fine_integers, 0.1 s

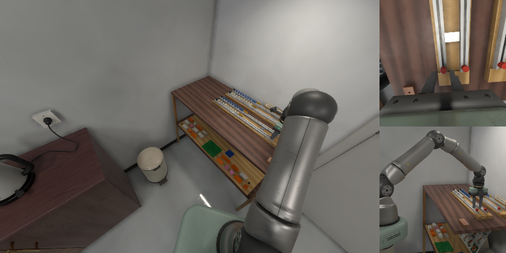R 626 -192 892, 0 0 -100, 80 -59 0, 33. Base. Camera 8 171 1544, 63 18 -75, 27 -96 0
62577,-19200,89173,-28023,-14151,7,3286,0,0,0

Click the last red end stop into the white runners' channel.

60144,-19843,92990,-28018,-14167,8,5986,1,2,-1
